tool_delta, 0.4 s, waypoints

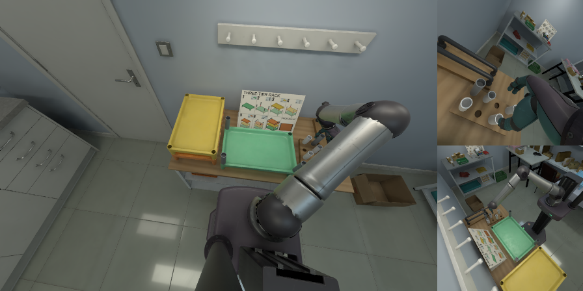R 619 739 456, 0 100 0, 96 0 -27, 67, tips 15 6 124, 24 87 125, 6 87 125, -10 40 66, -22 39 60. Base. Camera 958, 0 88 48, 100 0 0

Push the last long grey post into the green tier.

R578543531501500485501t500500500i500500500m500500500l500500500
